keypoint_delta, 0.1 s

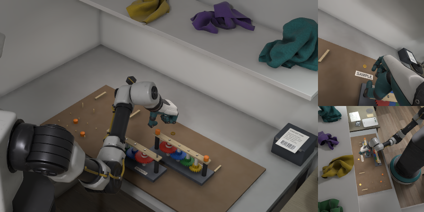R 65 1167 1463, -7 99 8, 80 1 61, 18, tips 17 24 106, 17 70 108, 6 44 74, -10 40 66, -22 39 59. Base. Camera 1263, 3 60 80, 100 -5 0

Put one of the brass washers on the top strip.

R528521528500500505502499501t500500500i499501500m500500500r500500500l500500500 B500500500
